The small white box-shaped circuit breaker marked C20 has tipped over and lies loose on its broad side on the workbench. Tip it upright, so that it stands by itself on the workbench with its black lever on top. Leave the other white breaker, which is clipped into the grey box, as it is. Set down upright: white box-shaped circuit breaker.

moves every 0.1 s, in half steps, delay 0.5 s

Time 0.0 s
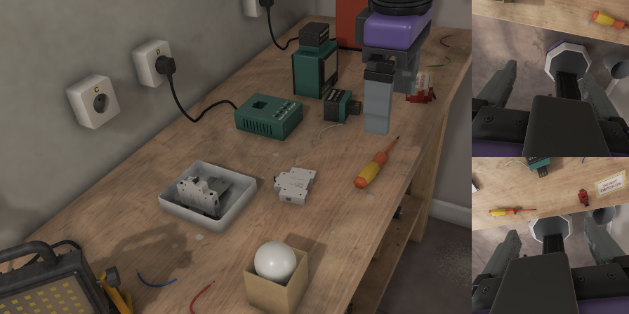C538 R559574458500600500554500584094e641524441 L535580366500600500554500584094e568536289

hold
L495502507
L488508516500498500500
L474522537500496500500
L457538560500494500500
L444556576500494500500
L437568585500492500500e460516591
L435578587501492501500e459526592
L437586585501492501500e460534594
L441592581501492501500e465538593
L444598579501492501500e469546592
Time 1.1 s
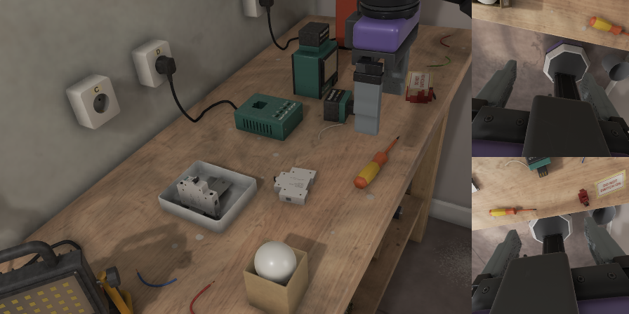C538 R559574458500600500554500584094e641524441 L531584372500600500552500585094e565535298

L447602573501492501500
L449606569501492501500
L452612564501492501500
L457616557501492501500
L465616547501492501500e487572567
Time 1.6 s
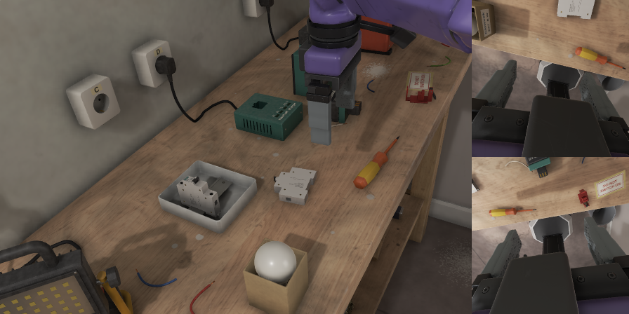C538 R559574458500600500554500584094e641524441 L518600388501600499547500588094e557541317

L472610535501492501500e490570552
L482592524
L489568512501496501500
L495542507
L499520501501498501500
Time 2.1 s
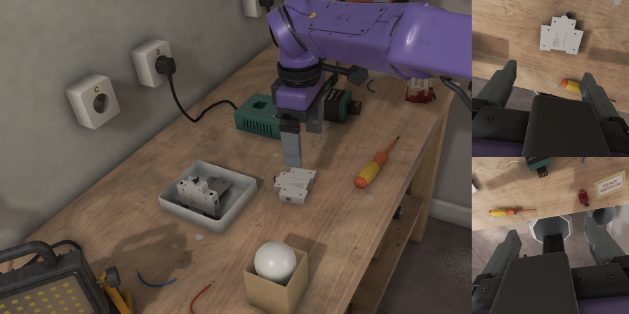C538 R559575458500600500554500584094e641524441 L508621401501600499542500591094e553553334

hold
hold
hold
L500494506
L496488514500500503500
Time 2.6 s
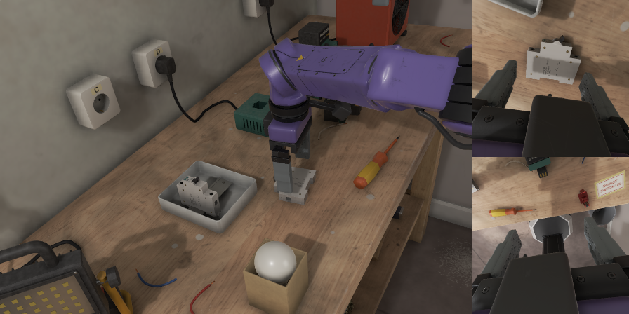C538 R559575458500600500554500584094e641524441 L505637405501600500539500592094e552562339

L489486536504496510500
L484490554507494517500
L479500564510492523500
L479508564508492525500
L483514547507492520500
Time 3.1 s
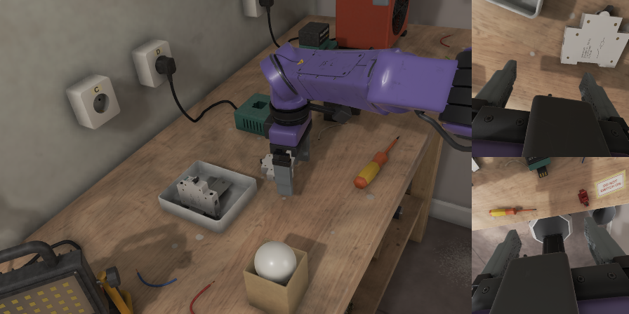C538 R559575458500600500554500584094e641524441 L505637406500600500539500592094e553562340

L490516531
L493514514504498507500
hold
L499502501
hold
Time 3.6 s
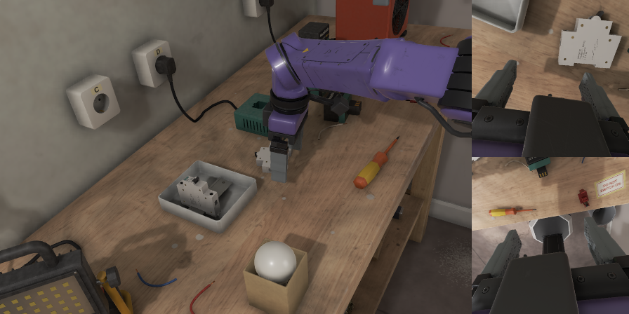C538 R559575458500600500554500584094e641524441 L502636416488599504535500594094e555562347

hold
hold
L501494504501498501500
L501488510502498506500
L500486518505498517500
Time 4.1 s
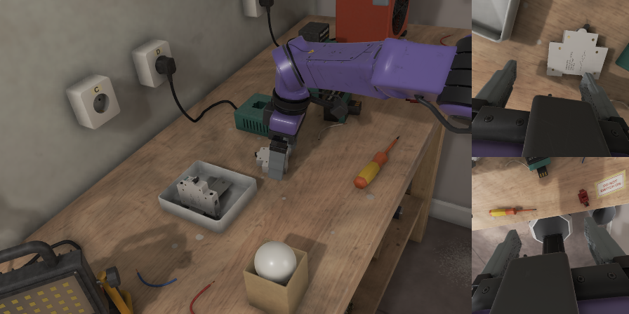C538 R559575458500600500554500584094e641524441 L500638419483598506534500594094e556563348

L499488523508496530500e503468492
L498490525512496540500
L496492525516494545500
L494494524517496546500
L494496524517496546500
L494496521514496546500
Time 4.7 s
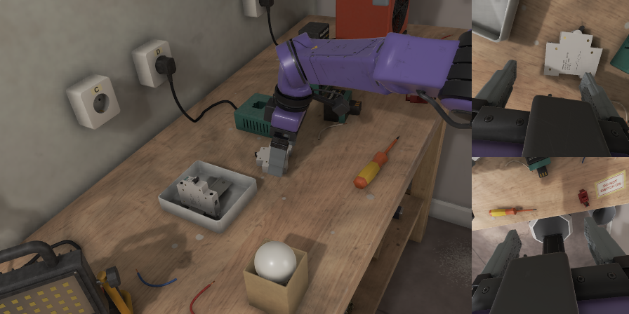C538 R559575458500600500554500584094e641524441 L500637421476597507532501595094e556560348

L494496521514494546500e537466542
L493498519514494543500
L493502517513496539500
L493504514511498530500
L495506510507498520500
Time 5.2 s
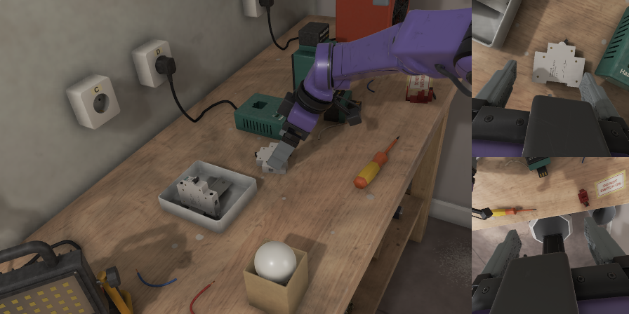C538 R559575458500600500554500584094e641524441 L499636426447583515529501596094e560551350

hold
hold
hold
hold
L496508501
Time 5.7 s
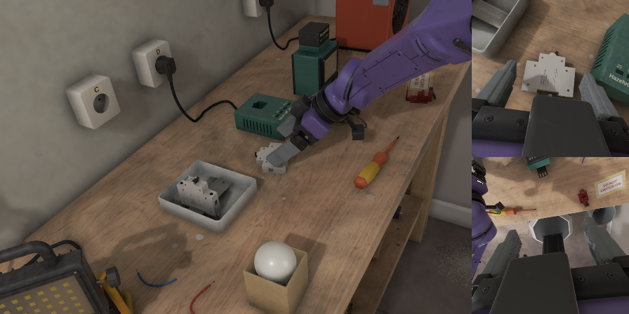C538 R559575458500600500554500584094e641523441 L498636429428566519526500597094e566548358

L491518502500502500500
L487528503
L484532503
L487528503
L491522502
hold
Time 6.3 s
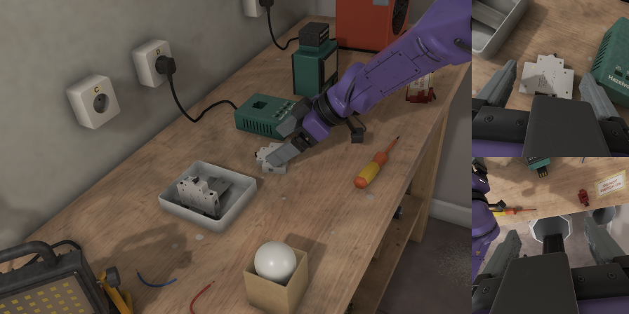C538 R559574458500600500554500584094e641523441 L497637429426565519525500597094e566549359

hold
L500500500
L500500500501500501476
hold
hold
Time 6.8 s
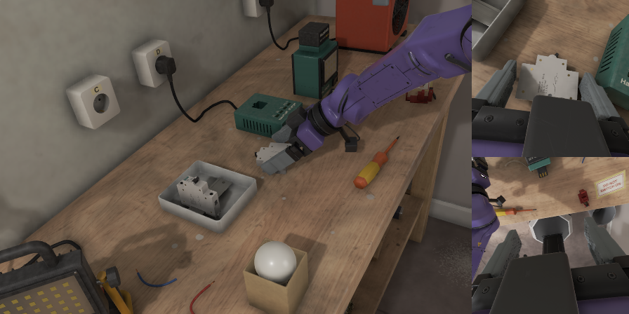C538 R559575458500600500554500584094e641523441 L495642430426565520526500597094e565554361

L500500500500500500500
hold
hold
hold
L501490499500496500500
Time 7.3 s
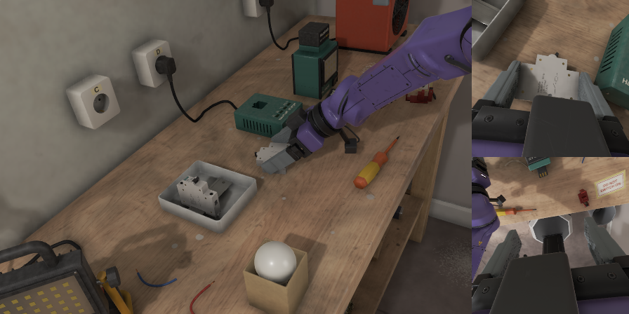C538 R559574458500600500554500584094e641523441 L495642430426564520526500597083e565554361

L504480496500490500500
L512474489499478501500
L518478481499466501500
L523486477500458500500e519500521
L523492474500454500500e517508522
L526496475500452500500e516516524
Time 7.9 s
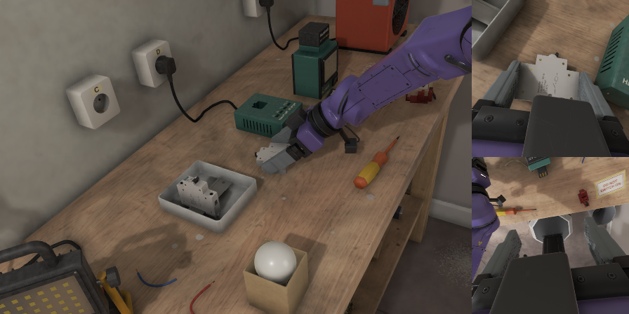C538 R559575458500600500554500584094e641523441 L495642430426564519525500597083e566554361

L524498473500452500500
L527500473500452500500
L526498475500452500500
L527498476499452501500
L527498476499452501500
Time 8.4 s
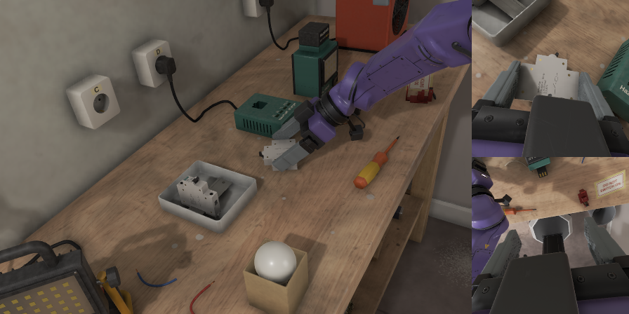C538 R559575458500600500554500584094e641524441 L499639425423564499498500600083e569553365

L528500475500454500500
L528500475500454500500
L527502473500454500500
L527504476500454500500
L525512477500456500500
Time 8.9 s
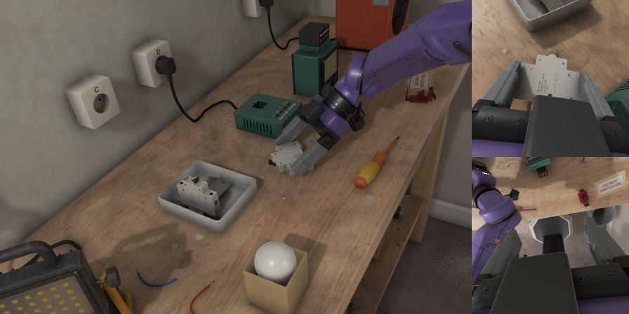C538 R559575458500600500554500584094e641524441 L504639420428564473465500594083e573558370

L521518481500462500500
L514520485500474500500
L506516492
L503510497
hold
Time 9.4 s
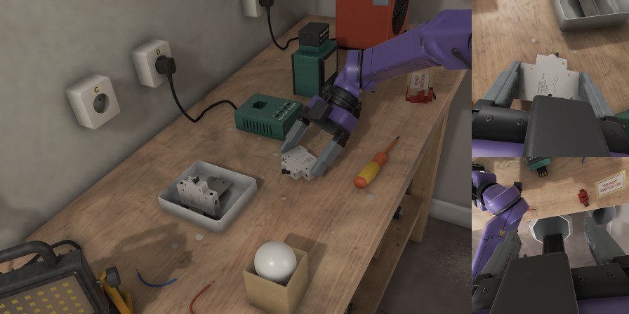C538 R559575458500600500554500584094e641524441 L509639416440565452438500578083e575565375

hold
hold
L500500500500500500511
hold
hold
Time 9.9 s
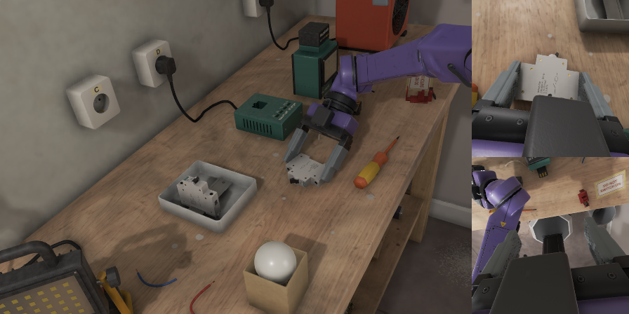C538 R559575458500600500554500584094e641524441 L511642414446565446429500570083e576571376

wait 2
L500500500503500495500
L501500499509500489500e480482480
L501500499520500480500
L503500500527500473500
L501500501533500468500
L503500503533500465500
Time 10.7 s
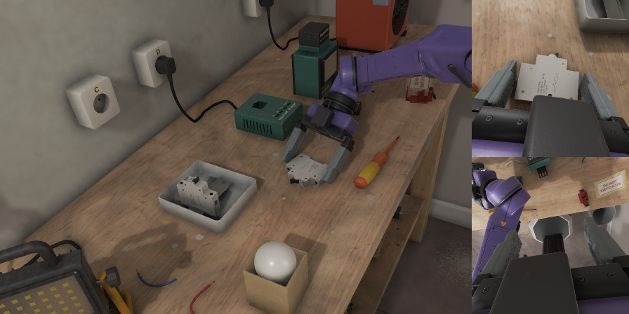C538 R559575458500600500554500584094e641524441 L511643414446565446429500570094e576571376

L503500503533500465500
L503502503533500465500
L503502503535500467500
L503502503536500465500
L503502503535500464500
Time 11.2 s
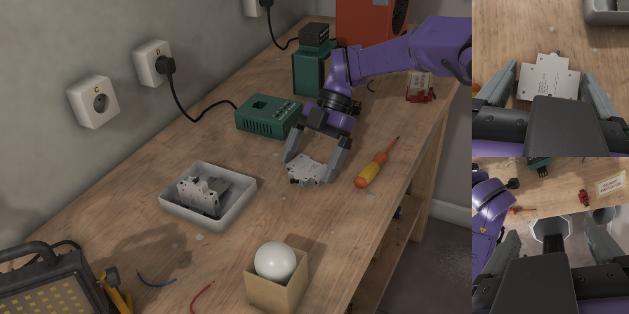C538 R559575458500600500554500584094e641524441 L511643414459581459429500571094e569564369

L504502502533500465500
L503504503533500465500
L503504503533500465500
L501502501533500465500e467526444
L501500501535500467500
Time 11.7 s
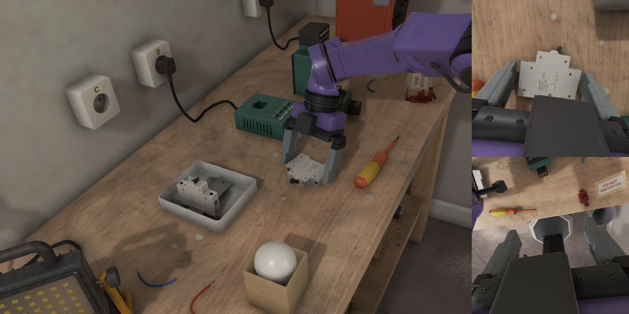C538 R559575458500600500554500584094e641524441 L512643415480596480429500571094e562559358

L501498499535500467500
L501498501536500465500
L501496501533500465500
L501496501533500465500
L501496501533500465500
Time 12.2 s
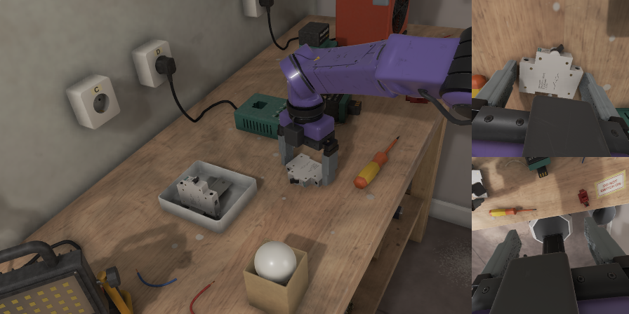C538 R559575458500600500554500584094e641524441 L513644415503600503429500571094e555563347

L501498501533500465500
L500500500535500467500
L501500501533500468500
L501500499526500475500
L503500500518500481500
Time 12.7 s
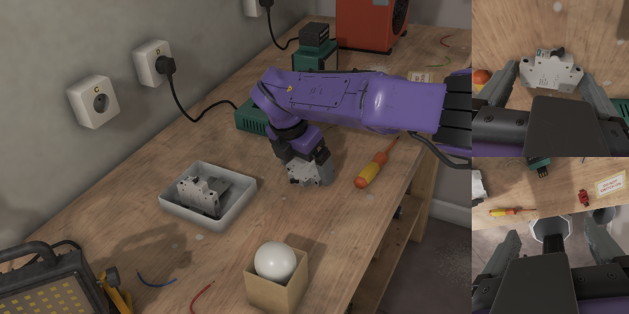C538 R559575458500600500554500584094e641524441 L513643415526593526429500571094e551570340

L501500499511500488500
L501500501
hold
L501498501500500500476
hold
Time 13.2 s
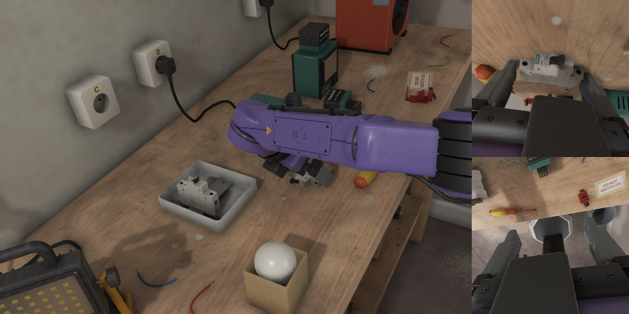C538 R559575458500600500554500584094e641524441 L513643415544579544430500571094e551579338

L500500500
hold
hold
hold
L501488501499500501500
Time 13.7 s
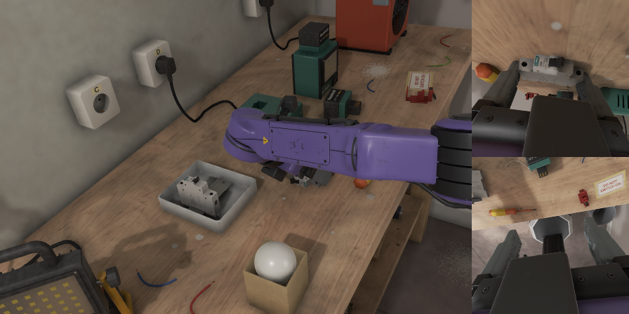C538 R559575458500600500554500584094e641524441 L513643416546577545429500571083e551580339

L503478503494500505500
L503466503488502513500
L504464502479506524500
L503466500471510531500e505444503
L503470500468510536500e505446512
L500476500468510536500e509450519
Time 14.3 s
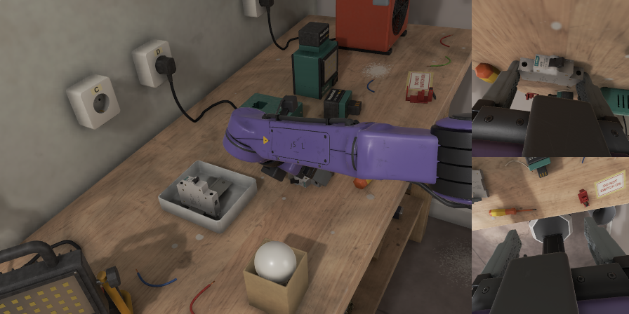C538 R559575458500600500554500584094e641524441 L513643416545577545430500571083e551579339

L500482500468510536500
L500486500469512538500
L501488499468512539500
L501488499469512541500
L500490500469510541500
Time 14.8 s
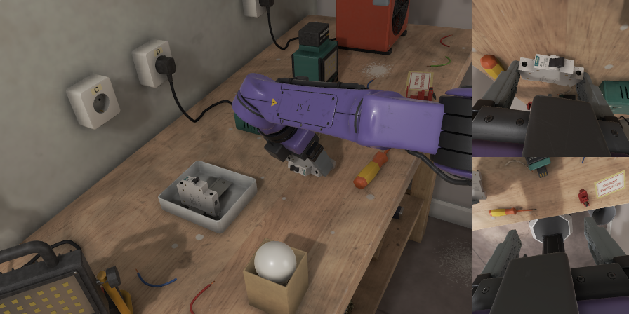C538 R559575458500600500554500584094e641524441 L514636416532590530433500574083e551569339

L500490500472510541500
L500492500472510541500
L501492499472512541500e526468533
L501494499472512541500
L500496500473512542500
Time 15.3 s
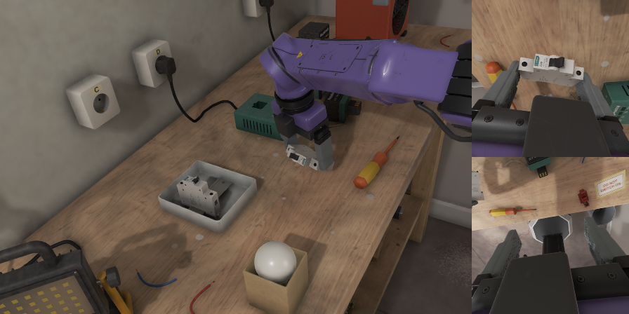C538 R559575458500600500554500584094e641524441 L514634416509599507439500579083e555559345

L500496500473510542500
L500500500475510544500
L501502499475510544500
L501506499475512544500e537492545
L500508500477512544500
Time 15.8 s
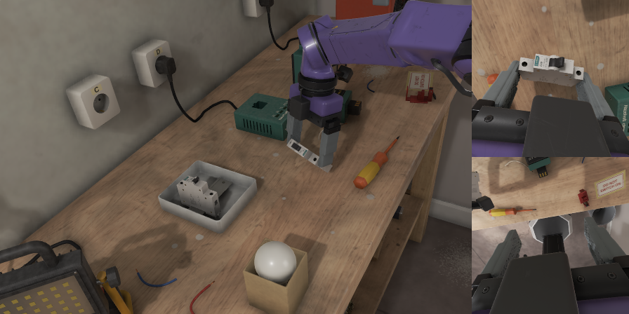C538 R559575458500600500554500584094e641524441 L514633416481597488445500584083e561552352

L500512500477512544500
L500512500480510541500
L500512500484508533500
L500508500489506523500
L500506500493504514500
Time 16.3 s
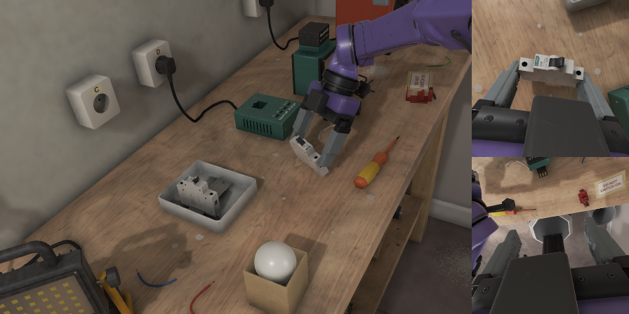C538 R559575458500600500554500584094e641524441 L514633416452584474452500588083e568549361

hold
hold
hold
hold
L501500499
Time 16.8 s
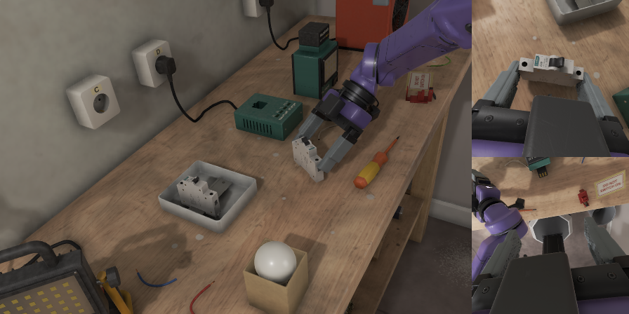C538 R559575458500600500554500584094e641524441 L513635416432566468457500590083e574551369

L501506499
L501510499499500501500
L500512500
L500512500
L500510500
L500508500
hold
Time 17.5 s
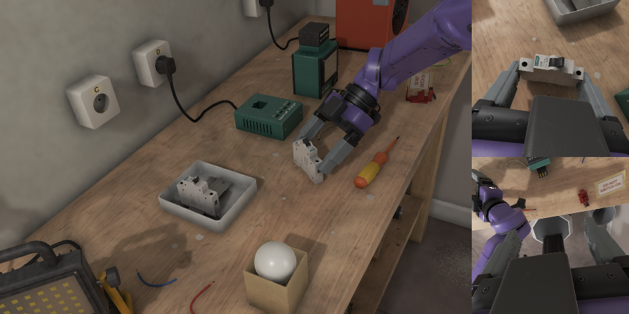C538 R559575458500600500554500584094e641524441 L513637416431565468458500591083e575551369

hold
hold
L500500500500500500500
hold
hold
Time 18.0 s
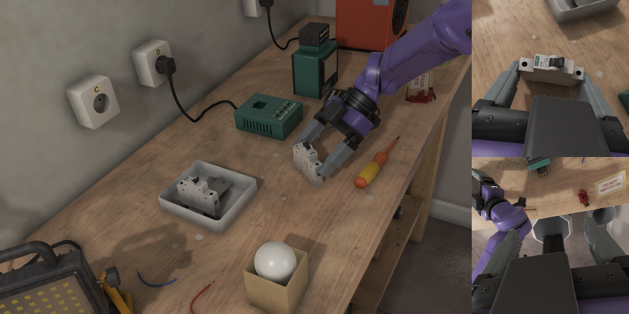C538 R559574458500600500554500584094e641524441 L513638416430564467458500591083e575553370

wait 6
L500500500500500500511
hold
hold
hold
L503498500
L508492503
L518480508501500499500
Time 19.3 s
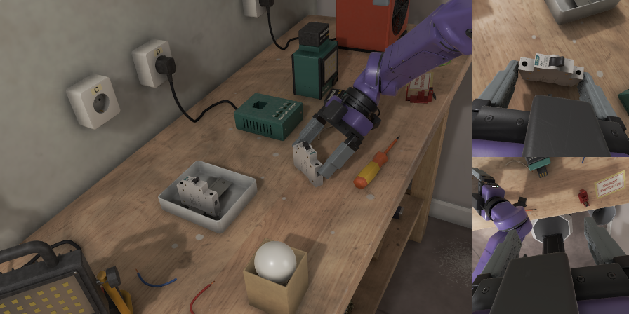C538 R559575458500600500554500584094e641524441 L513638416430564467458501591094e575553370

L532460515
L547438520
L558416526e533446495
L564402527e536442495
L564396527500498500500e536444492
L555402523e536450492
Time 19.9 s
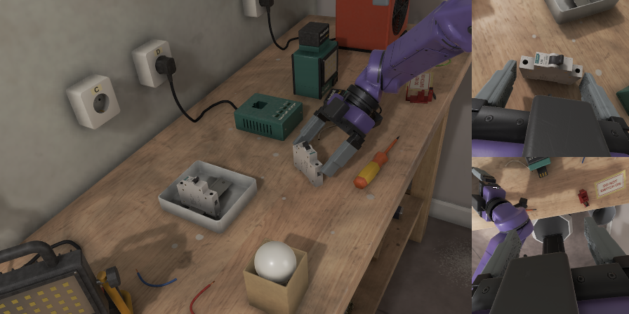C538 R559575458500600500554500584094e641524441 L515636417430564468458500591094e576551370

L543424518e530464495
L528448513e521478497
L515472508e511488498
hold
hold
